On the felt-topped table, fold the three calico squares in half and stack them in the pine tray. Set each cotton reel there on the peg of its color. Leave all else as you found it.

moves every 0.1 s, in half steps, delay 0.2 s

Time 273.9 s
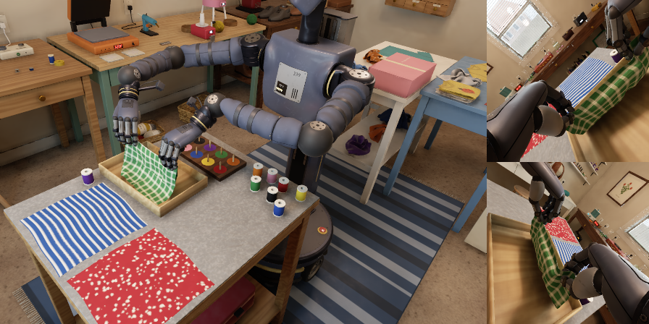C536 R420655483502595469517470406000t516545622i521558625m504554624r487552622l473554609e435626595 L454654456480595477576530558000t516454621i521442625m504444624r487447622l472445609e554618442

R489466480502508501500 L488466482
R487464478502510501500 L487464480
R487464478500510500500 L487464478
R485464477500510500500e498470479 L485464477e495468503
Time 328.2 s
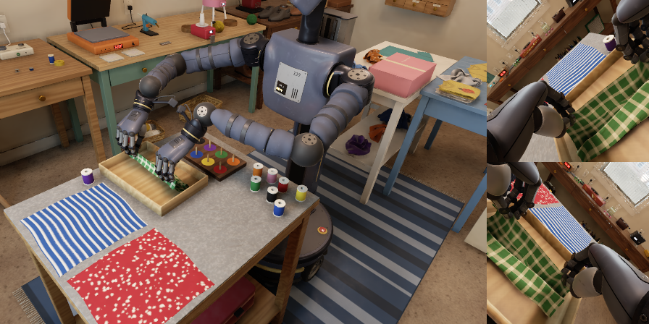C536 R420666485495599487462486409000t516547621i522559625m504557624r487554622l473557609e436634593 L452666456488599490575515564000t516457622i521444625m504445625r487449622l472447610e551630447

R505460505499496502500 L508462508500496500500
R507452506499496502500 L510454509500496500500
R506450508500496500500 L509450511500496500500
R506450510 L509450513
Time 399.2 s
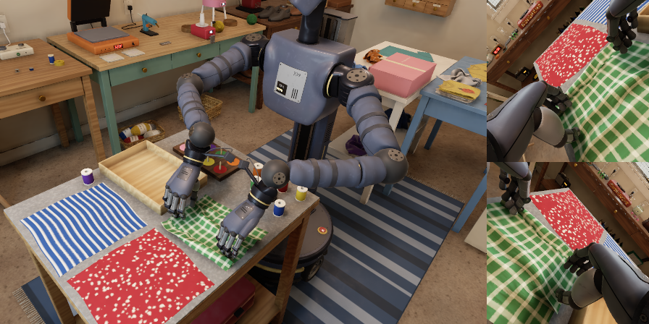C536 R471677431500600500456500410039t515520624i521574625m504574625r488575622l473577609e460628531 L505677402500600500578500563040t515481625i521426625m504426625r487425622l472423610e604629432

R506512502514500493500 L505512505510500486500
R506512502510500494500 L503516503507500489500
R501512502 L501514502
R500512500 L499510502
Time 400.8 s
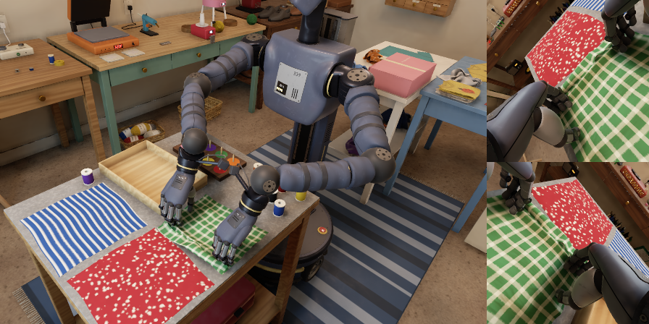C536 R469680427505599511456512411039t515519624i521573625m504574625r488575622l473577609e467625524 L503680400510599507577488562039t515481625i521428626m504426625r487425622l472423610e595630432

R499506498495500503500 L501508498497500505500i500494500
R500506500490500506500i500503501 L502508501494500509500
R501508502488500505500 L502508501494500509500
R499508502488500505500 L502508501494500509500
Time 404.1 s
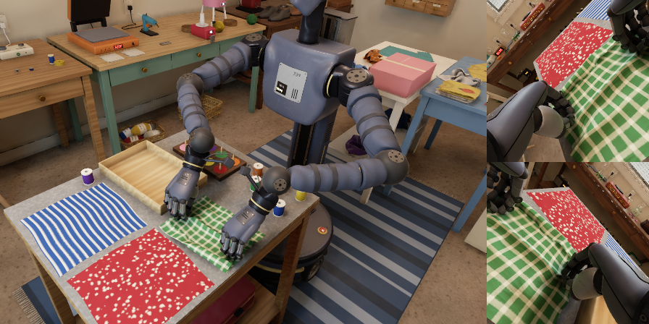C536 R470681430498600498456497410000t516544621i521558624m504558624r488556622l473558609e460629531 L506681401498600498578503563000t516457622i521443624m504441624r488444622l472442609e605631432

Rt499496502i500500501 Lt500503501
Rt499496501 Lt500503501i500499501
Rt499497501r500499500 Li500499501
Rl500499500
Rm500500501 Lt500503501
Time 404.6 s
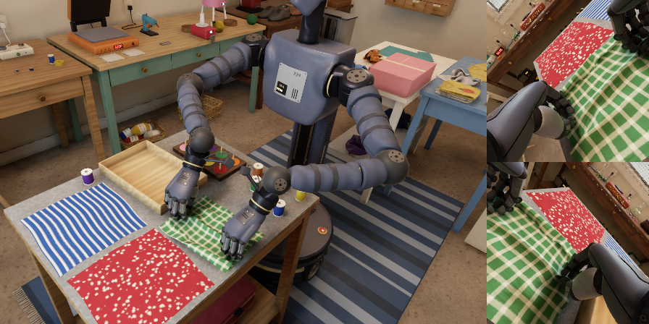C536 R470681430498600498456497410004t516539623i521558625m504558624r488554622l473556609e460628531 L506681401498600498578503563004t515461623i521442625m504441625r488445622l472444609e605631432

hold
R500508500498500499500 L501508498499500502500
R500508500496500501500r500499500 L500508500497500503500
R500510500495500503500t500498501r500500499 L500510500497500503500m500500501
R501510502495500503500t500497501i500501500r500503500l499503500 L500510500497500503500t499503501i500499500r500498500l500497500
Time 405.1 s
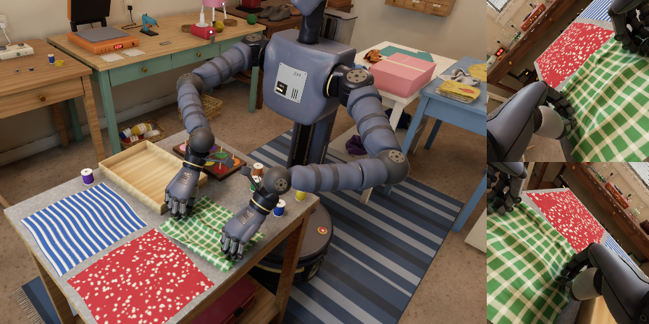C536 R470680430498600496456495410004t515539623i521558625m504558625r488553622l473555609e460629532 L506680401496600497578505563005t516462623i521442625m504441625r488445622l472444609e606631433

R501510502495500503500i501500500r500504500l499504500 L502510501495500505500t500501500i500501500r500501500l501500500
R499510502495500503500i500499500r500504500l500505500 L502512501495500505500t500496499i500504499m500501499l500501500
R499510502495500503500t500499500i500498499m500499499r500497500l500497500 L504512501497500503500t501489497i500507498m500503499
R501512502493500502500t500505499i499495499m500497499 L502512501497500503500t502482493i499510496m500505497
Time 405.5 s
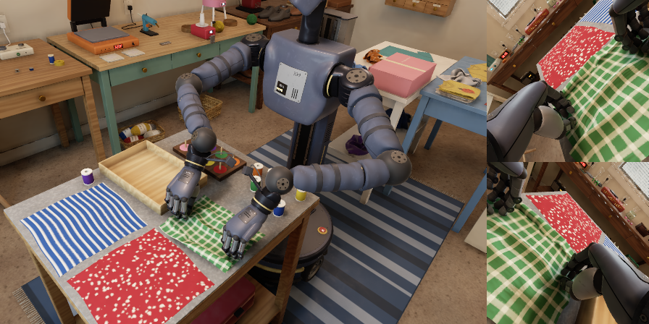C536 R470680430496600492456491410004t515540623i521558625m504558625r488556622l472558609e459629533 L506680401493600494577509563005t515461623i521442625m504441625r487445622l473443609e607631433

R501510502493500502500t501512496i499492497m500496498 L500510500497500505500t502484493i499508497
R499510502495500503500t503518493i499490496m501495498 L502508501497500505500t502487494i499508497r500501500l500501500
Ri500489496m501495498r500499500l500499500 L502508501497500503500m500502500
R498510499498502501500 L500508500498500501500
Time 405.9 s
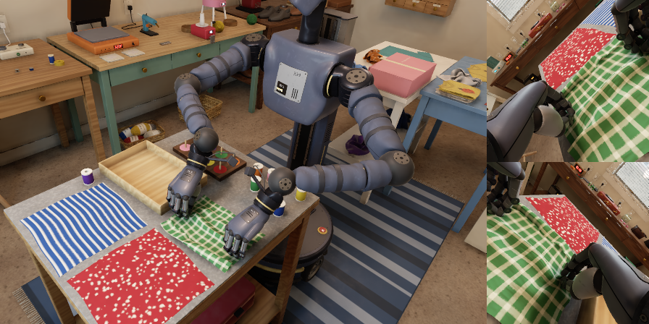C536 R470681431494599488457486411000t515542623i520556625m504556624r488553622l472555609e457631535 L506681402490599492577513562000t515453621i521446624m504445623r488446622l472444609e609632433

Rt502516493 Li500509497
R499510498500500500500r500499500 Lt503488495l500501500
R499510498m500495498 Li500510496m500502499r500501500
Rl500499500 Li499510496
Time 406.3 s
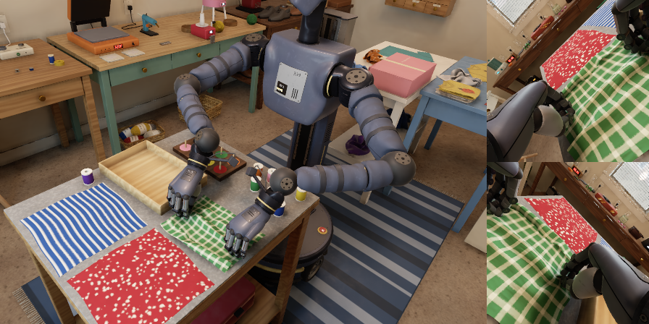C536 R470681431493599486456485411000t516543622i522556625m505555624r488552622l472554609e457631535 L507681402489599490577515562000t515453621i521445624m504446623r488447622l472445609e611633434

hold
Rt502517493 L498508499
hold
Ri499489496
hold
Rr500499500
hold
R499508498t502515494m500495498r499500500 L498506499t502490496i499509497
R499506498t501506498i499494498m500498500r500503500l500503500 L499504498502500501500t501498500i500504499m500500501r500497500l500498500
R499502498t500494501i499502500m500504501r500508500l500507500 L499498498t500510503i500497501m500495502r500492500l500493500
R501496498t499490501i499504500m500505500r500508500 L499492498t500513503i500494501m500493502r500492500
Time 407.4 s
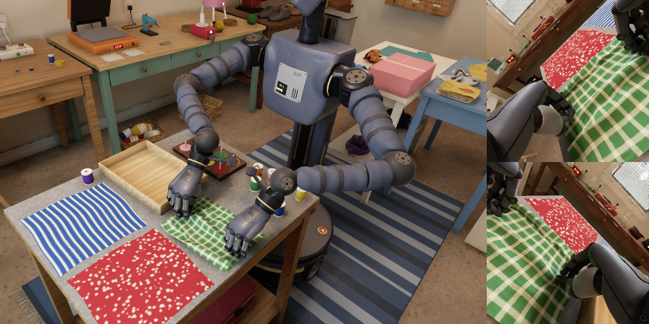C536 R470681431493599486456485411000t516544623i522556625m504555625r487551622l473553609e457631535 L507681402489599490577515562000t515453621i521445625m504446623r488448622l472446609e611633434

R501488498502498501500t499485502i499508500m500508500r500509500l500507500 L498486499t500515502i500491500m500491501r500491500l500492500
R501482498502498499500r500507500l500507500 L498482501501500498500l500493500
R501482498502500499500t500492500i500506500m500506500r500507500l500508500 L498482501503500497500t500507500i500494500m500495500r500494500l501493500
R501484498502500499500l500506500 L496486501503500497500t500504500m500496500r500496500
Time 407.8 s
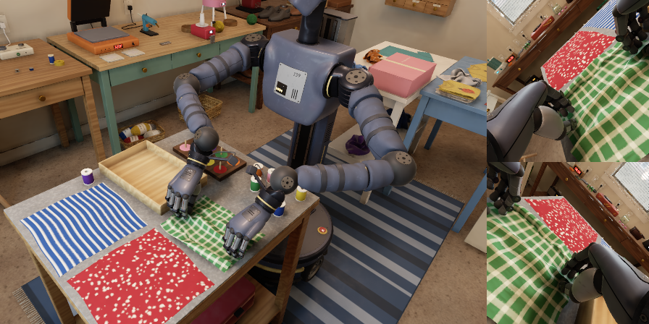C536 R470678430494599488457486411018t515530625i521563625m504563625r487562622l473563609e457630535 L507678402489599491577514562016t515468624i521437625m504437625r488437622l472436609e611631433

R501488496505500497500t500496500i500505500m500505500r500505500l500506500 L496488499503500497500t500506500i500495500m500495500r500495500l500495500
R501492498505500497500t500497500r500504500 L498492499503500497500r500496500l500496500
R499496498504500499500t500495500i500505500m500505500r500505500l500505500 L498496499503500497500t500506500i500495500m500495500r500495500l500494500
R499500498504500499500r500504500 L498500499503500497500l500496500
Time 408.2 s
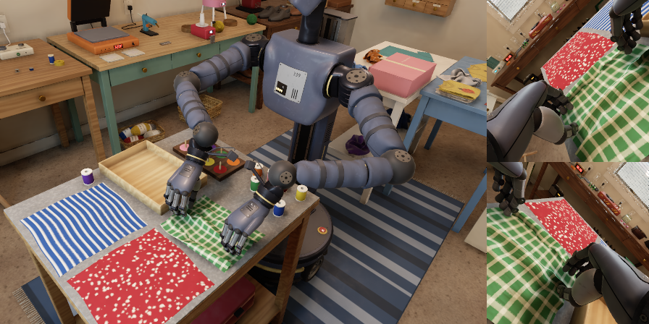C536 R470675430495599490457489410027t515526624i521568625m504568625r487568622l473570609e457628534 L506675402491599493577511563026t514474624i521432625m504432625r487432622l472430609e609630433

R501502496t500495500i500505500m500505500r500505500l500505500 L498502499503500497500t501505500i500495500m500495500r500495500l500495500
R501502496503500497500 L498502501503500497500
R501502498503500497500t500495500i500505500m500505500r500505500l500505500 L498502501503500497500t500505500i500495500m500495500r500495500l500495500
R501502498504500499500 L498502499503500497500t500504500
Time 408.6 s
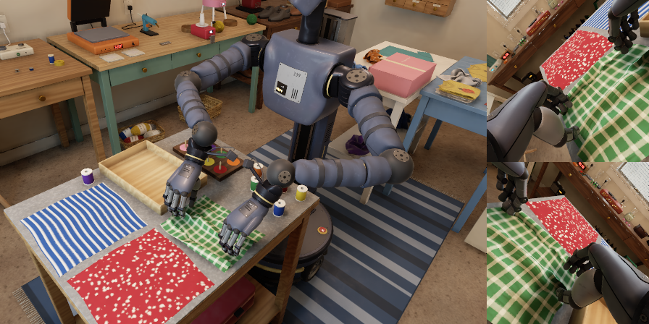C536 R470675429496600493457492410037t514521624i521573625m504573625r487574622l473575609e458627533 L506675402494600496577508563037t515479624i521427625m504427625r487426622l472424609e608630432

R501502498504500499500t501495500i500505500m500505500r500505500l500505500 L498502499503500497500t500506500i500495500m500495500r500495500l500495500
R501502498505500497500 L498502501503500497500t500504500
R499502498t500494500i500505500m500505500r500505500l500505500 L498502501501500496500t500505500i500495500m500495500r500495500l500495500
R501502498502500499500t500496500 L496502499501500496500i500496500r500496500
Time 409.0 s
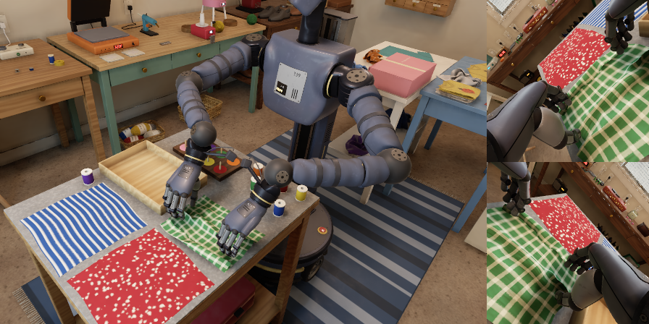C536 R471675429498600497457496410049t515515624i521579625m504579625r487580622l473582609e460626531 L505675402497600498578504563050t515486624i521421625m504421625r487421622l472418609e606629432

R501502498502500499500t500494500i500505500m500505500r500505500l500505500 L498502499503500497500t500505500i500495500m500495500r500495500l500495500
Ri500504500 Li500496500r500496500
hold
Rt500499500
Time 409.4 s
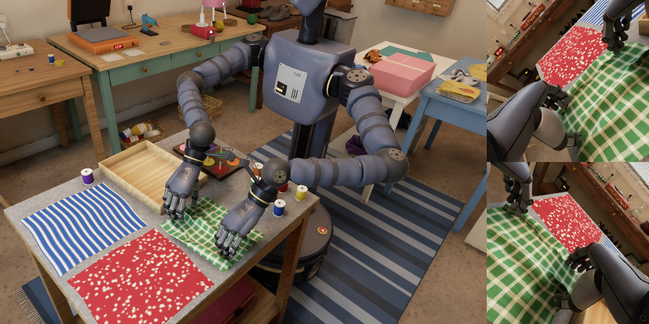C536 R471675429499600498457498410059t515510624i521584625m504584625r487584622l473587609e461626530 L505675402499600500578501563059t515490624i521416625m504416625r487416622l472413609e604629432

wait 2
R500504500t500506500i500495500m500495500r500495500l500496500 L500504500t500497500i500502500m500501500r500505500l500505500
R501506502 L499506502498500501500t501489500i500505500m501503500
R501508502i500495500m500495500r500495500e499492498 L497508503t500496500i500502500m500501500l500503500
R501510502t500501500i500499500m499500500r500496500l499496500e498492499 L497510503t501489499i500506500m500504499
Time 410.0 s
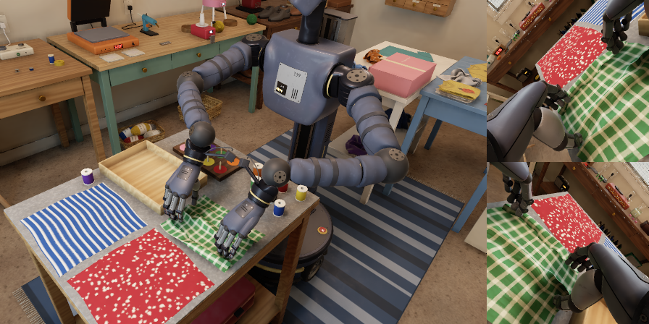C536 R471675429499600498456498410057t515511624i521583625m504583625r487583622l473585610e461626530 L505675402499600499578501563059t515490624i521416625m504415625r487417622l472415609e604629432

R499510502t500507500i500497500m500498500 L499512502t500503500i500501500m500502500
R499514502t500502500m500498500l500499500 L500514500
R500514500t500507500i500496500m500497500l500499500 L500514500
R502512501t500499500i500499500m500499500 L500514500
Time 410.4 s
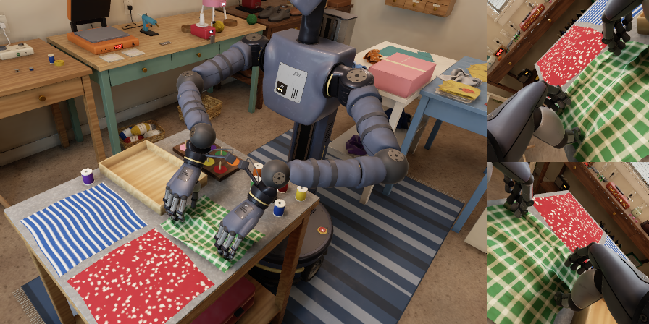C536 R471677429499600498456498410048t515516624i521579625m504580625r487578622l472581610e460626530 L505677402498600499578502563049t515483624i521420625m504419625r487419622l472417609e604630432

R500512500 L500512500
R500512500 L500512500
R500512500 L500512500
R500512500 L500512500
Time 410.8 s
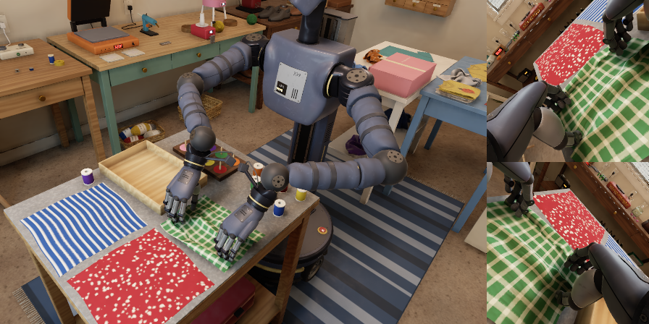C536 R471679429499600498456498410046t515517624i521577625m504578625r487578622l473580610e461628530 L505679402498600499578502563053t515487624i521419625m504419625r487419622l472417609e604631432

R500510500 L500510500
R500510500 L502510501
L500512500
hold
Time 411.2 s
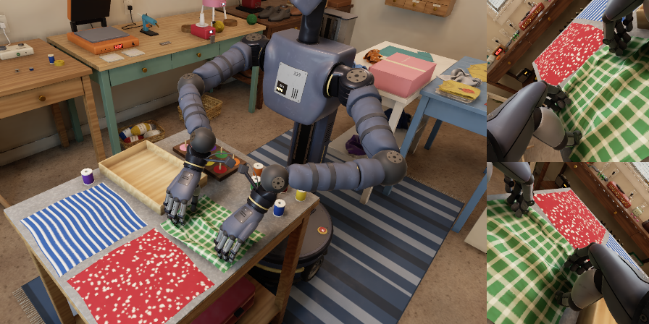C536 R471680429499600498457498410047t515516624i521577625m504578625r487578622l473580610e461628530 L505680402498600499578502563053t515487624i521419625m504419625r487419622l472417609e604631433

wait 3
R500510500502502501500r500497500l500498500 L502512499501500498500t501500500r500502500l500503500
Rt501505500i500497500m500498500r500494500l500494500 L502512501t501494500i500503500m500502500r500506500l500506500
R499510502t501511499i500494500m500497500 L504512501t501487499i500507500m500504500
R501510502t502519497i500490499m500495499 L503512503t501479497i499511499m500506499
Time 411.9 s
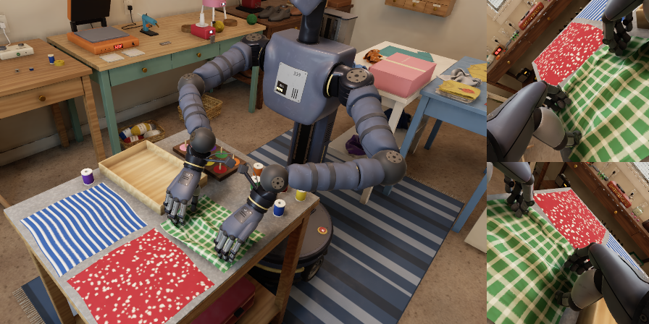C536 R471680429499600499456499410046t515517624i521577625m504578625r487576622l473579610e461628530 L505680402499600499578501563053t515487624i521419625m504419625r487420622l472418609e603631433

Rt502522495i500489498m500493498r500497500l500497500 L504512501t502476496i499511499m500507499r500503500l500503500
R500510500t501515497m500493499r500496500l500495500 L502510501t502482496i500510498m500508499r500505500l500505500
R501510504t500504499i500495499r500495500 L506510502500500500500t500495499i500507499m500507499r500506500l500507500
R502508507500500500500t499496502i500499500m500499501r500498500l500498500 L507510504t499503502m500505500r500507500l500507500
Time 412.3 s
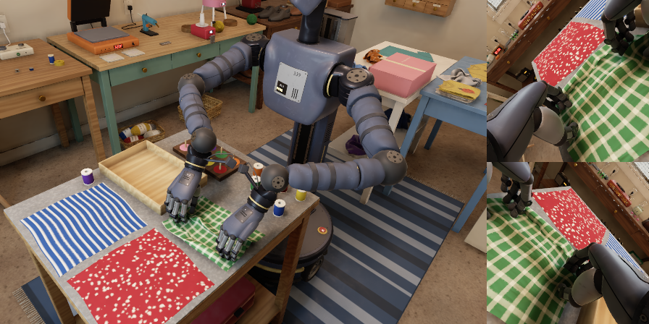C536 R471681429499600499456499410023t516533622i521569625m504573624r487572622l473574610e461628530 L505681403499600499578502563028t516469622i521428625m504424625r487425622l472423609e604631433

Rt499489503i500503501m500501501r500502500l500502500 L507508504t499506502
R501508504t499486503i500506501m500501501r500504500l500503500 L505508503t499507502i500501501m500500501r500501500l500501500
Ri500504501m500500501r500502500l500502500 L505508503t499508502i500499501r500498500l500498500
R501510504t499490502i500502501 L505508503t500509502i500497501r500496500l501496500
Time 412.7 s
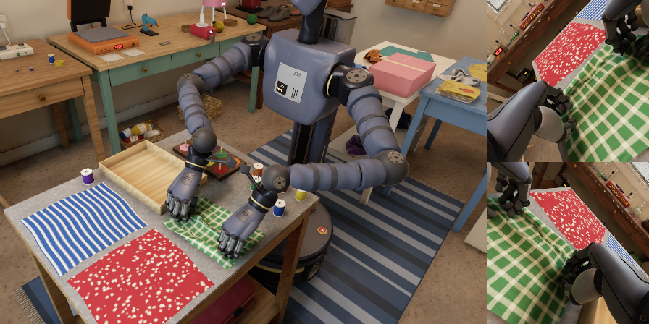C536 R471681430499600498456498410019t516534622i521566624m504570624r487568622l473571610e461629531 L506681403498600498578503563019t516465622i521433624m504430624r487433622l472431609e605632433

R501510504500500500500t500495502i500499501m500498501r500498500l500498500 L505510503t500505501i500499500m500499500r500500499l501499500
R501512504t500503500i500498500m500499500r500495500l500496500 L505510503t500505501m500502500r500500499
R501512504t501511498i500494499m500496499l500495500 L505510503t500504501m500500501r500503500l500503500
R501512504t501513497i500493498m500495498r500496500l500496500 Lt500498500i500503500m500501500r500504500l500504500
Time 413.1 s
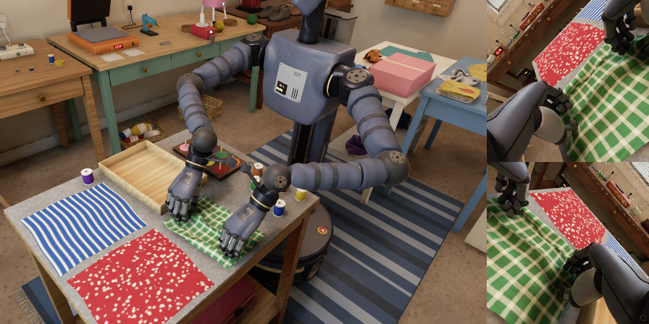C536 R472680430499600498456497410027t515528623i521570626m504570626r487570622l473572610e460629531 L506680404498600498578503563026t515471623i521430625m504429625r487431621l473429609e606631433

Rt501508498i500496499m500496499 L504510501500500500500t500494499i500505499m500502499
Rt500501500r500497500l500497500 Lt501493498r500502500
Rt499496502i500500501 Lt500494499l500501500
Rt499495502i500501501m500500501 Lt500498500r500501500l500501500
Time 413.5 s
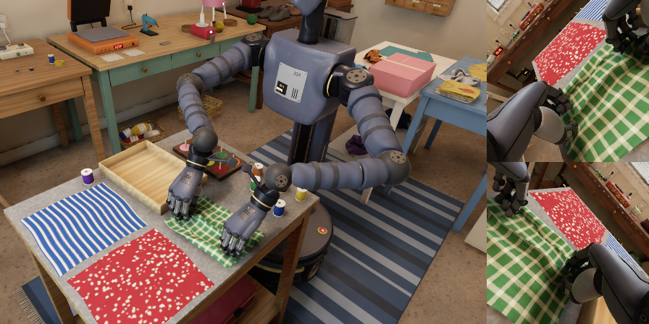C536 R472681431499600498456497410012t516539621i521565624m504566624r487565622l473567610e460629532 L507680404498600498578503563024t515470623i521433625m504431625r487435621l473432609e607631433

Rt500495502r500499500l500499500 L501508498t500502501i500499501
Ri500501500r500498500l500498500 Lt500503501m500500501r500501500l500501500
Rt500496501m500499500 Lt499504502i500498501l500501500
L501510498501500498500r500501500l500502500
R499510502502500499500t500495501 Lt499504501r500501500
Rr500501500l499501500 L502510501t499504501l500499500
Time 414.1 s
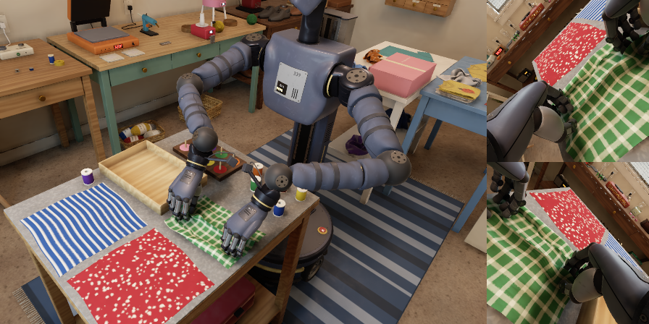C536 R472681431499600498456497410015t516536623i521565625m504566625r487561622l473563610e460629532 L507681404498600498578503563017t516466623i521435625m504433625r487436621l473434609e607632433

R501512502t499495501i500502500m500501500r500504500l499504500 L504512501t499505501i500501500m500503500r500498500l500497500
R501512504t499493502i500499501m500499501r500504500 L506512502t499500500m500501500r500501500l500501500
R502512507500500500500t499495502i500498501m500497501r500501500l500501500 L505512503t500495499i500504499m500502499
R502512507499500502500t500500501i500499500m500499500r500498500l500498500 L505512503500500500500t501488496i500507498m500503499
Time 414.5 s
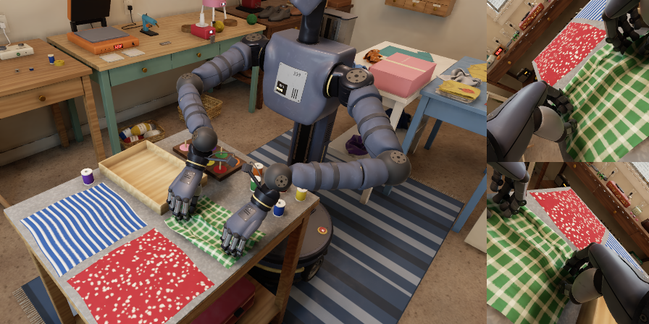C536 R472681431499600498456498410016t515535623i521566625m504566625r487563622l472565610e460629532 L507680404498600498578503563018t516467623i521434625m504433625r487436621l472433609e607631433

R502514507499500502500t501511497i500494498m500496498r500496500l500496500 L505512503t502482494i500511497m500505498
Rt502519494i500490497m500493498r500496500l500496500 L506510502498500501500r500501500
R499512502498500501500t502518493m500494498 L504510501m500504499l500501500
R501510502496500501500i499493498 L504510501498500501500t500494498i499507498m500503500r500502500l500502500
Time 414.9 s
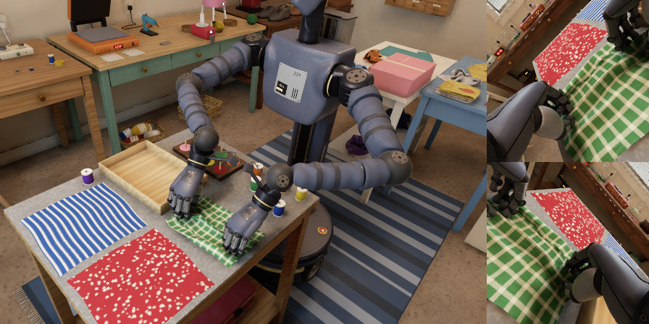C536 R472681432498600497456496410013t515536623i521563625m504564625r487562622l472564610e459629533 L508681405497600498578504563004t516456620i521439624m504436624r488438621l472436609e608632433

R502510507496500501500t501509496i499492498m500497499r500498500l500498500 L505510503497500503500i499508498
R502510507498500501500 L505510503497500503500t500493497m500502500r500502500l500502500
R500510506497500503500 L507510504497500503500i500509497m500502499r500502500l500502500
R501512504495500503500t501509496i500490497m500496499r500499500l500499500 L508510502497498503500t501492497i500510497m500503499
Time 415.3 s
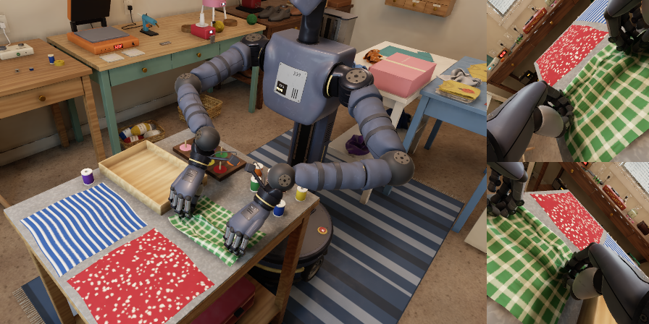C536 R473681432497600494456493410000t516547620i521561624m504560624r487559622l472561610e458630534 L508681405494600495578507562000t517453619i521439624m504439623r488440621l472438609e610632433

R502512507495500503500r500499500 L506510502497498503500
R502510507498500501500 L505510503498500501500r500501500
R502510507498500501500t501510496r500499500l500499500 L505510503498500501500i499511497l500501500
Lr500501500
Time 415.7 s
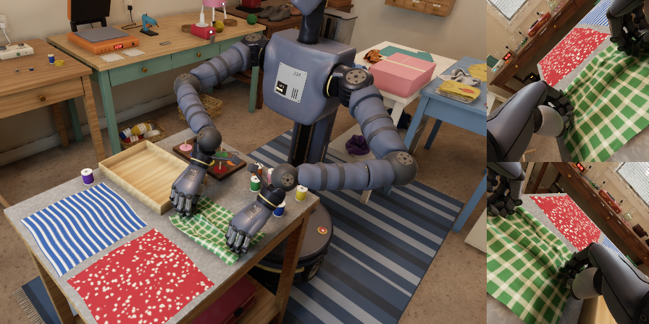C536 R473681433495599489456488411000t516547620i521561625m504559624r487558622l472560610e457631536 L509681406491599492577512563000t517452620i521439625m504439624r488441621l472440609e612633434

L504510501500500500500t500492496m500504499
Rm500496499r500499500 Lt501491496r500501500l500501500
Ri499489497
Rl500499500
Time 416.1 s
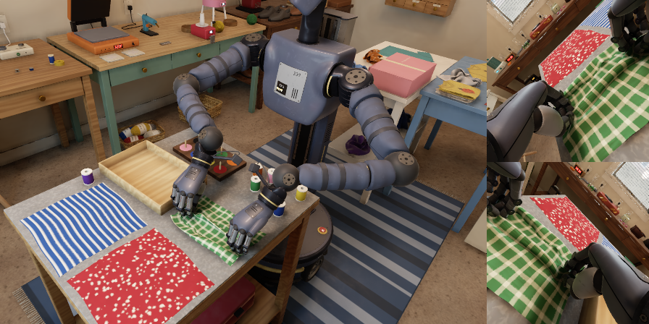C536 R473681434494599487456486411000t516547620i521561625m504559624r487557622l472559610e456632537 L509681406489599491577514562000t517452620i521439625m504440624r488443621l472441609e614633434

Ri499489496m501495498 Li500512496r500501500
Rt501511495i499488496
Lm501504499
Lt500490496
hold
L501508502l500501500
R499504502 L501502502
R499496502 L502496501r500501500e501484496
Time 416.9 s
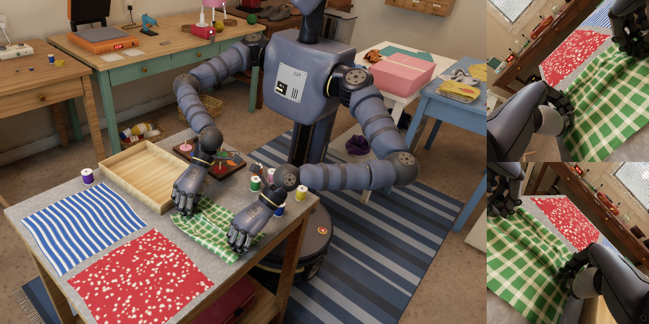C536 R473681434494599487457486411000t516547620i521561625m504559624r487556622l473558610e456632536 L509681406489599491577514562000t517452620i522439625m504440624r488444621l472441609e614633434

R499482502 L502482501t500490495
R499470502r500499500e492470500 L501468502m500505498
R501460502 L501458504i499513496
R503452505 L501454504m500504499
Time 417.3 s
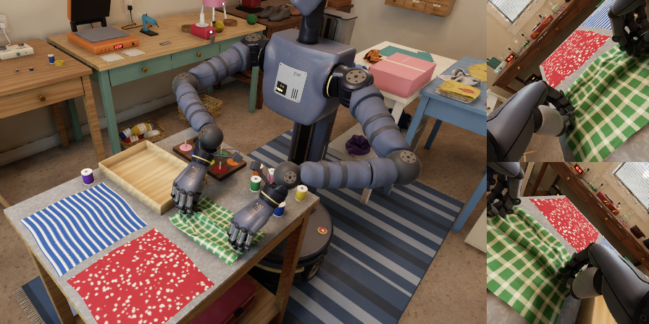C536 R473678434494599488456487411000t516547621i520561625m504559624r487556622l473558610e456631537 L510678406490599491577514563000t517452621i522439625m504441624r488445621l472442609e614631434

R505450505 L503450503t500489495
R503450505 L505450505t500488495l500501500
R504450507 L504450507m500503499r500501500
R502450509 L502452509
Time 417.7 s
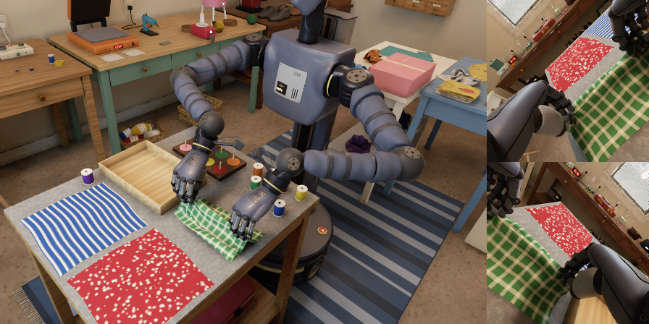C536 R474668435494599488456487411000t516547621i520561625m504559624r487555622l473558610e454625537 L510668407490599491577514563000t517453621i522440626m504443624r488445621l472442609e615628433

R504452509 L502452509t500488494i499513495l501501500
R502452509e493460502 L502452509
R503452511e493462504 L502450509i498514495
R503450513 L503452513
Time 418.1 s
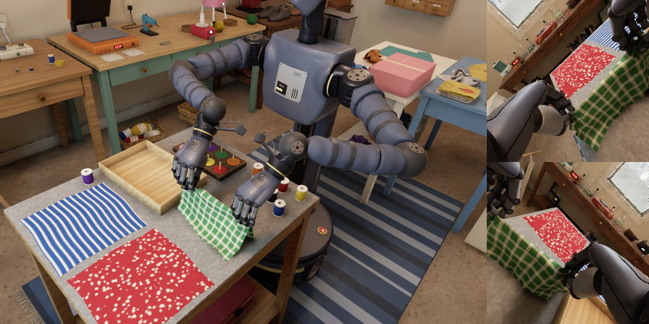C536 R475656437494599488456487411000t516547621i520561625m504559624r487555622l473558610e452618537 L511655409490599491577514563000t517452621i522440626m504445623r488446621l473444609e615623433

R503452513 L502452515
R500454515 L500452515m500501500e493476496
R501460513 L501460513t501488495i500514495e495476497
R501468513 L501468513e497478497
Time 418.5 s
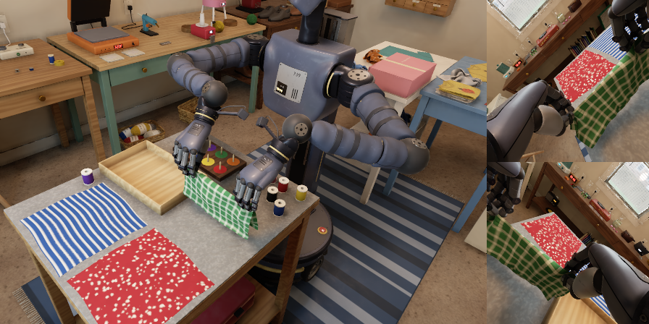C536 R475646439494599488456487411000t516547621i520561625m504559624r487555622l473558610e451614538 L511646411490599491577514563000t516452621i520440626m504446623r488446621l473444609e614621432

R500476508 L500476508r500501500e492488498
R500484506 L500484506t501487494i499515495l500501500e494494498
R501492502 Le496494499
Lm500501500
